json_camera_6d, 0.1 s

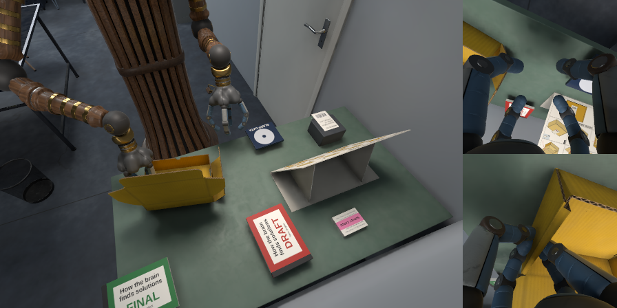R -335 124 908, 16 80 57, 92 8 -38, 11, tips 0 -21 173, 0 4 179, -10 9 174, -13 -14 171. L -11 -116 965, 12 85 51, 8 -52 85, 77, tips 0 48 179, 48 0 179, 0 -48 179, -48 0 179. Base. Camera 849, -2 -58 -81
{"right": {"position": [-0.335, 0.124, 0.908], "rotation": [0.352, -0.591, 0.726, 0.922, 0.084, -0.378], "gripper": 0.011, "thumb": [0.000, -0.021, 0.173], "index": [0.000, 0.004, 0.179], "middle": [-0.010, 0.009, 0.174], "ring": [-0.013, -0.014, 0.171]}, "left": {"position": [-0.011, -0.116, 0.965], "rotation": [-0.990, 0.057, 0.128, 0.080, -0.519, 0.851], "gripper": 0.077, "thumb": [0.000, 0.048, 0.179], "index": [0.048, 0.000, 0.179], "middle": [0.000, -0.048, 0.179], "ring": [-0.048, 0.000, 0.179]}, "base": [0.000, 0.000, 0.000]}

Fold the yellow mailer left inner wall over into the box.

{"right": {"position": [-0.336, 0.130, 0.916], "rotation": [0.361, -0.596, 0.718, 0.918, 0.091, -0.386], "gripper": 0.000, "thumb": [0.000, -0.006, 0.163], "index": [-0.044, 0.000, 0.142], "middle": [0.000, -0.023, 0.149], "ring": [0.012, 0.000, 0.152]}, "left": {"position": [0.006, -0.087, 0.951], "rotation": [-0.983, -0.111, 0.150, 0.182, -0.415, 0.891], "gripper": 0.077, "thumb": [0.000, 0.048, 0.179], "index": [0.048, 0.000, 0.179], "middle": [0.000, -0.048, 0.179], "ring": [-0.048, 0.001, 0.179]}, "base": [0.000, 0.000, 0.000]}
